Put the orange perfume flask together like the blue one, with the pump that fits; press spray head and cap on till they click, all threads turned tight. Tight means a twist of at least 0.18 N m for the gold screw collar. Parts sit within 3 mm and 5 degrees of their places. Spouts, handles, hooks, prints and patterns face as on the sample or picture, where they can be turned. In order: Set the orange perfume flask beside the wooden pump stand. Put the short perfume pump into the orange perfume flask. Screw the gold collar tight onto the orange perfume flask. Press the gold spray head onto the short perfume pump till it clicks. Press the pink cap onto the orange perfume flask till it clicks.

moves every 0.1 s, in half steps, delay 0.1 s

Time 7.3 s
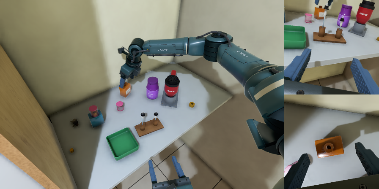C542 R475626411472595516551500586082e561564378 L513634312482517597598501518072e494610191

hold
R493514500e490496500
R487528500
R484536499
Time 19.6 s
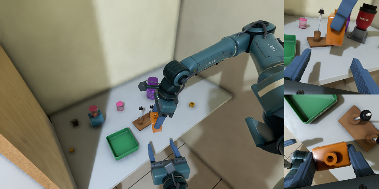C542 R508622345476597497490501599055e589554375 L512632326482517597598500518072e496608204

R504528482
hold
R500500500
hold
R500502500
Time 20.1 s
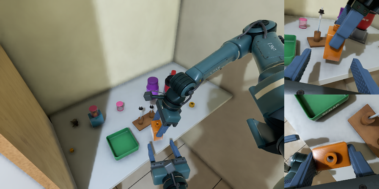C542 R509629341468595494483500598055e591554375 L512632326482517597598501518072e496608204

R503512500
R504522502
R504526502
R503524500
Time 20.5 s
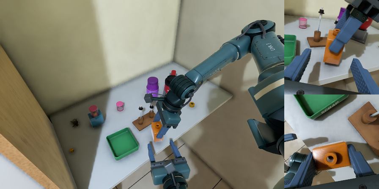C542 R509632341468595494483500598055e590554375 L512632326482517597598501518072e496608204

R500520500
R500514500
R500508500
hold
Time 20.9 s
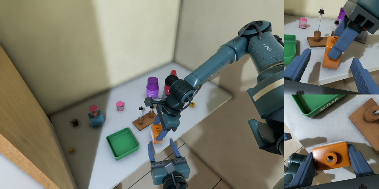C542 R509636341468595494483500598055e588554376 L512632326482517597598501518072e496608204

hold
R501504502499500498520 L500500500
hold
hold
hold
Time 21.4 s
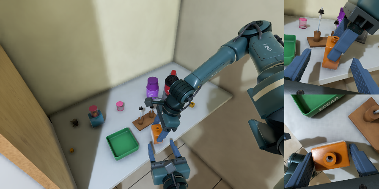C542 R509636341468595494483500598067e588554376 L512632326482517597598500518072e496608204

hold
hold
R500496500
R500478500
R500456500e521500494
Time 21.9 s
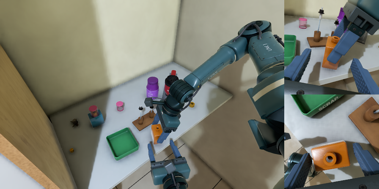C542 R509636341468595494483501598075e588554376 L512632326482517597598501518072e496608204

R500442500497510500500
R498440504494526495463
R498444517486554488500
R496446528478578484500
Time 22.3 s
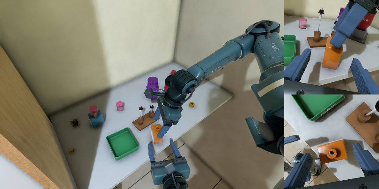C542 R509626341469595494491503600073e593554374 L512632326482517597598501518072e496608204

R493452540477592482500
R491458544480594483500
R489462548482594483500
R490466553484594482500
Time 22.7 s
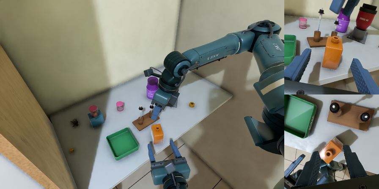C542 R508615349478597496551515585038e592554375 L512632326482517597598501518072e496608204

R488472557487596482500
R486480558489596486500
R488498557492596486500
R493518553494596485500
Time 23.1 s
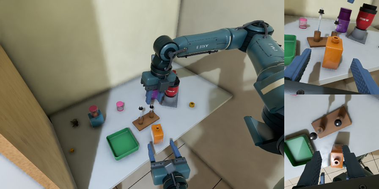C542 R506609360487599498594513531038e587555376 L512632326482517597598501518072e496608204

R495540539496596485500
R498552524498592487500
R500554510500572490500
R502546503501550494500
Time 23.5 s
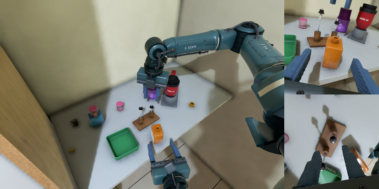C542 R505616368497600499593502464038e581556377 L512632326482517597598501518072e496608204

R500528500502526499500
hold
R500500500500500500500
hold
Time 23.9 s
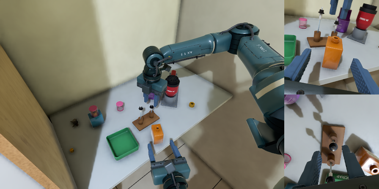C542 R505622369500600500582500443038e579557377 L512632326482517597598501518072e496608204

R500502500 L500502503
R504512499 L500508517
R507522500 L500514533499502498500
R508526501 L498516547
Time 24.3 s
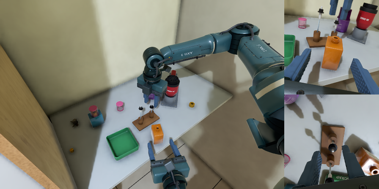C542 R505624369500600500582500443038e579557377 L512633328482517597598501518072e496609205

R506522501500500500462 L496516551
R503514500 L495514549
R500506500 L493510543
L495508539500502500500
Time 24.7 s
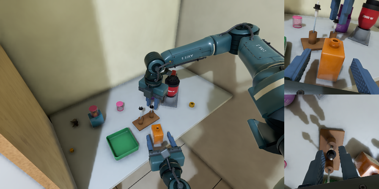C542 R506627369500600500582500443022e579557377 L511636338483518597599500517072e501609214

L494506535
L496504521
hold
hold
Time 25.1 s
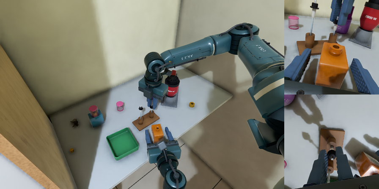C542 R506627369500600500582500443016e579557377 L510637344484517597599500516072e504610219

L500500500500500500460
L500500500500500500460
L500500500500500500460
L500500500500500500460
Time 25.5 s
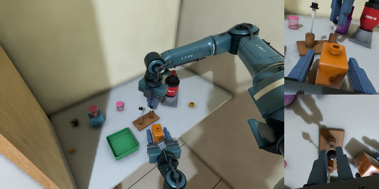C542 R506627369500600500582500443016e579557377 L510637344484517597599500516055e504610219

L500500500500500500460
L500500500500500500460
L500500500500500500490
L500500500500500500490
L500500500500500500490
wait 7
R500480500
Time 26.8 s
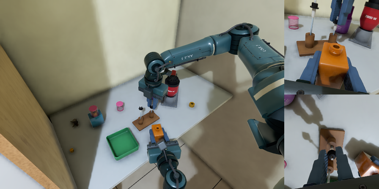C542 R506627369500600500582500443016e579557377 L510637344484518597599500516037e504610219

R500460500
R500444500
R499440498
R500430490
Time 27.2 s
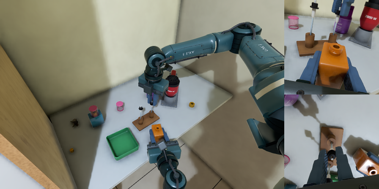C542 R506622369500600500582500443016e581556377 L510637344484517597599500516037e504610219

R503422478497500500500
R507424447496500501500
R513440418497500502500
R517480400497500502500
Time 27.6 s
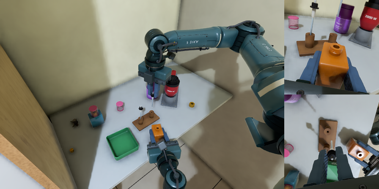C542 R507605363499600498582500443016e581555377 L510637344484517597599500516037e504610219

R520516400496500501500
R515534421496500501500
R510532447496500501500
R505520474
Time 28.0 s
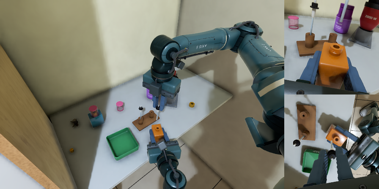C542 R510605344498600497582500443016e580556377 L510637344484517597599500516037e504610219

hold
R499500498
hold
R498502501
R499512506503500498500
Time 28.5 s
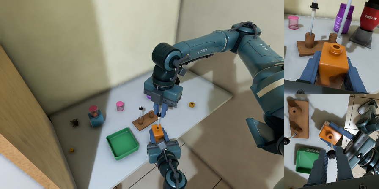C542 R511608341498600495582499443016e579556377 L510637344484517597599500516037e504610219

R499522506505500496500
R500526503
R501526502502500499500
R500534500
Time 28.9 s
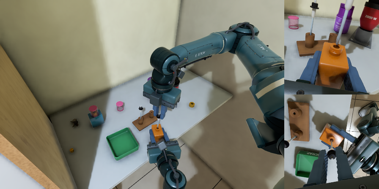C542 R511611342499600498582499443016e578556378 L510637344484517597599500516037e504610219

R500542500
R500546500
R500544500
R500538500
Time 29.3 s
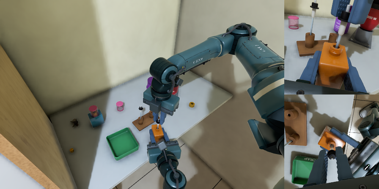C542 R511620342500600498582499443016e577557378 L510637344484518597599500516037e504610219

R500530500
R502526499
R500524500
R501516502
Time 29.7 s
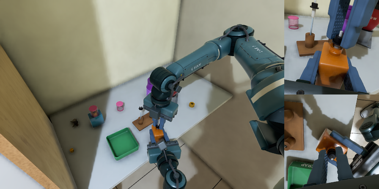C542 R511626342500600498582499443016e576558378 L510637344484517597599500516037e504610219

hold
hold
R501508502500500500512
hold
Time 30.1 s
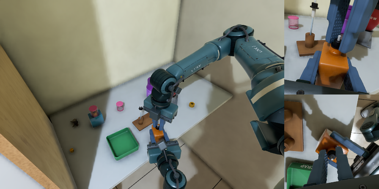C542 R511628342499600498582499443016e576558378 L510637344484517597599500516037e504610220

hold
hold
R500494500502500499524
R499478498
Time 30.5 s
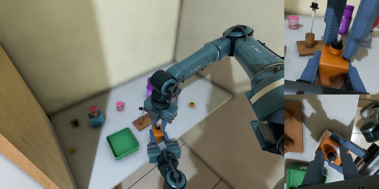C542 R511629342499600498582499443028e576558378 L510637344484517597599500516037e504610219

R500458500
R508442507500498500500
R518436517500496500500
R541438541500492500500e570478490
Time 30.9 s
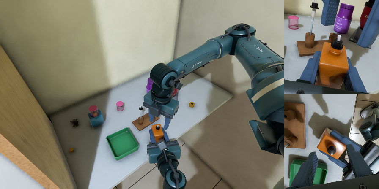C542 R511621342500600498583499444052e578557378 L510637344484517597599500516037e504610219

R562444566500490500500
R580462583500490500500
R586480588502490499500
R590498590502490499500
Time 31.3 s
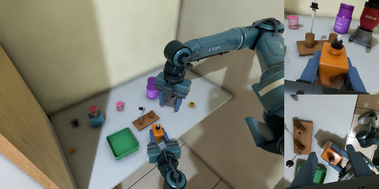C542 R521610352499600498586500448052e597551373 L510637344484517597599500516037e504610219

R589514588502488499500e589480445
R586530588502488499500e573490450
R581546584503488500500
R575566576503488500500
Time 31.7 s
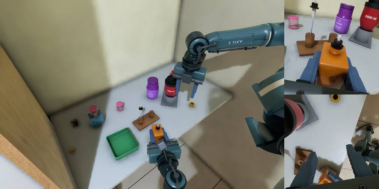C542 R542612373500600499590500456052e616547362 L510637344484518597599500516037e504610219

R567582565502488499500
R549592548502490499500e503512500
R531592532502492499500
R514576515502494499500
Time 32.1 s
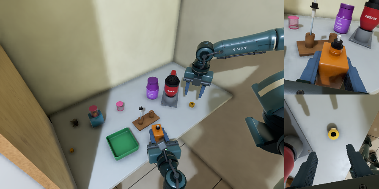C542 R555626385500600499593500462052e620547358 L510637344484517597599500516037e504610219

R505556504502496499500
R500528500
hold
hold
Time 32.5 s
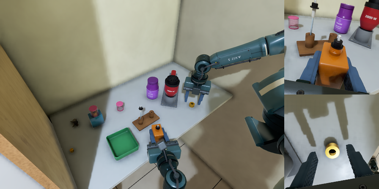C542 R557641388500600500594500466052e617549361 L510637344484517597599500516037e504610219

hold
hold
hold
R497500500
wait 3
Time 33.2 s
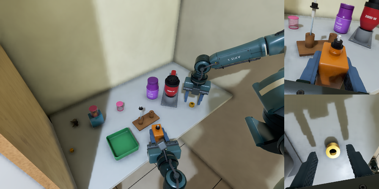C542 R557641388500600500594500466052e617549361 L510637344484517597599500516037e504610219

R502510499498498501500
R500520497
R500522497
R500518497
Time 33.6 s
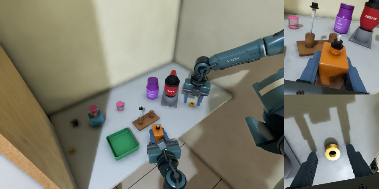C542 R557643388500600500594500467052e616549362 L510637344484517597599500516037e504610219

R502512499
hold
hold
R500500500500500500460
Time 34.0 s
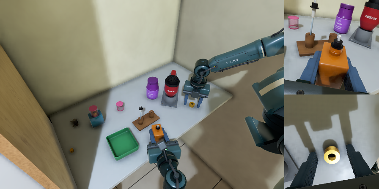C542 R557645388500600500594500466052e615549362 L510637344484517597599500516037e504610219

R500500500500500500460
R500500500500500500460
R500500500500500500462
hold
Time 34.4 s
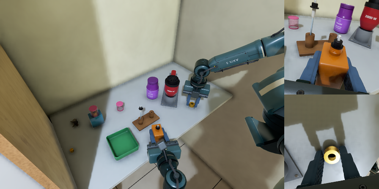C542 R557645388500600500594500466029e615549362 L510637344484517597599500516037e504610219

hold
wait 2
R500480500e511502492
R497454500e522496483
R495424496e528488477
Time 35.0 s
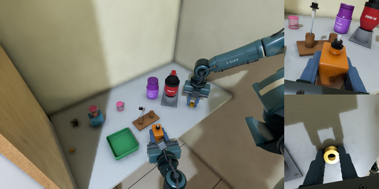C542 R557644388500600500594500467025e616549362 L510637344484517597599500516037e504610219

R491404492e525482476
R480392480e520484480
R469392468500492500500
R455406454500456500500
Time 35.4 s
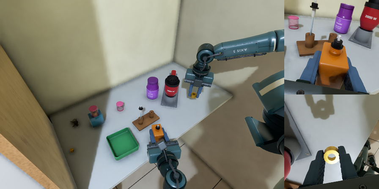C542 R555625386499600500594501467025e621546357 L510637344484517597599500516037e504610219

R444428442499418498500e479500518
R431456432499398498500e461510535
R425478427500394500500e451514542
R424498422500396500500e441518547
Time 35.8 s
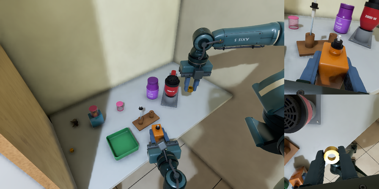C542 R544610374500600500599500515025e617546360 L510637344484517597599500516037e504610219

R424510422500396500500e423522551
R425520424498396501500e413522548
R425526424498396501500
R426528425500396500500
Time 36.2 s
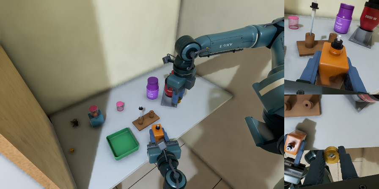C542 R528611358500600500561500579025e602550370 L510637344484517597599500516037e504610219

R430526427500400500500
R443520441498418501500
R457512457498442501500
R478504477500470500500
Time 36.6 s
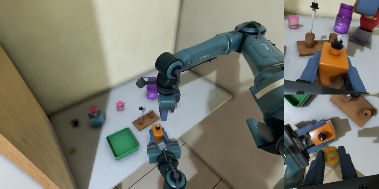C542 R515616345500600500502500600025e581556377 L510637344484518597599500516037e504610219

R491502492500490500500
R500500500
R501500502500500500500
hold
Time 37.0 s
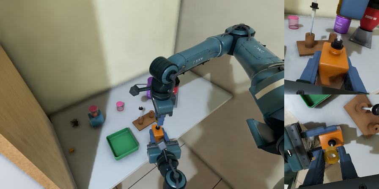C542 R511617341500600500482500598025e576558378 L510637344484518597599500516037e504610219

R500502500
R498518501
R496536501
R496544501
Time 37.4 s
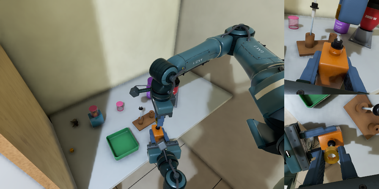C542 R511619341500600500482500598025e576558378 L510637344484517597599500516037e504610219

R497542500
R500536500
R503528500
R500514500
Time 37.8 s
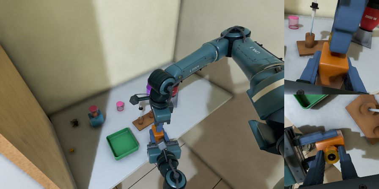C542 R510627341500600500482500598025e574559378 L510637344484518597599500516037e504610219

R503510500
hold
hold
R501506502500548500500
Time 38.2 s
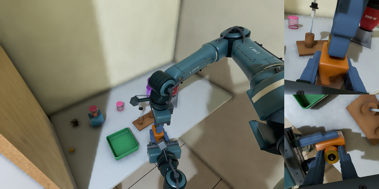C542 R510628341500600500482500598025e574559378 L510637344484517597599500516037e504610220

R500506503500594500500
R501506502500616500500
R501506502500620500500
R501506502499620498500
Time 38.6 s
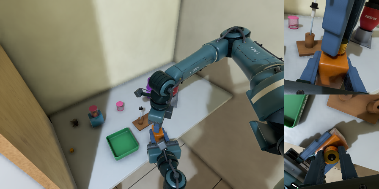C542 R510628341500600500534500594025e574559378 L510637344484518597599500516037e504610220

R501506502497620500500
R501506502500620500500
R501506502500620500500
R501506502500620500500
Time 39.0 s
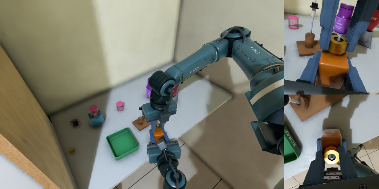C542 R510628341500600500593500536025e574559378 L510637344484517597599500516037e504610220

R501506502500620500500
R501506502500620500500
R501506502500620500500
R501506502500620500500
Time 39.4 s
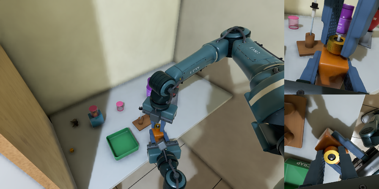C542 R510628341500600500583500444025e574559378 L510637344484518597599500516037e504610220

R501506502500620500500
R501506502500620500500
R501506502500620500500
R501506502500620500500
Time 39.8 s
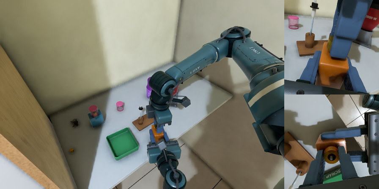C542 R510628341500600500513500401025e574560378 L510637344484517597599500516037e504610220

R501506502500620500500 L500500500
R501506502499620498500
R501506502499620498500
R501506502500620500500
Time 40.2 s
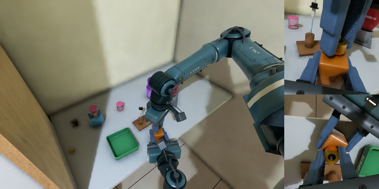C542 R510629341500600500434500425025e574560378 L510637344484518597599500516037e504610220

R501506502500620500500
R501506502499620498500
R498506501499620498500
R500506503500620500500
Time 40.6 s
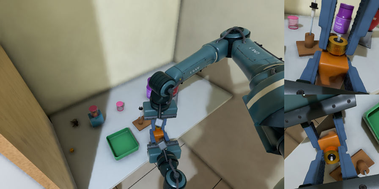C542 R510629341500600500400500501025e574560378 L510637344484518597599500516037e504610220

R501506502500612500510
R501506502500572500500
R500504500500530500500
hold
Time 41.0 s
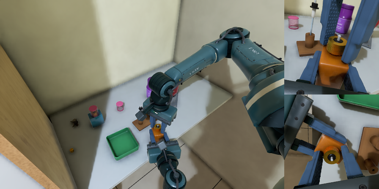C542 R510630341500600500420500560035e574560378 L510637344484517597599500516037e504610220

R500498500500494500500
R500498500500462500500
R500498500500426500500
R500498500500400500500
